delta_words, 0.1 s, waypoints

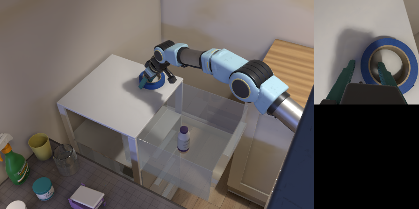R -76 895 1047, -35 88 33, 69 1 72, 46. Camera 1796, -2 70 71, 100 3 0

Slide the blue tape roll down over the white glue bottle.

R left 7 down 2 away 5 tipaway 0
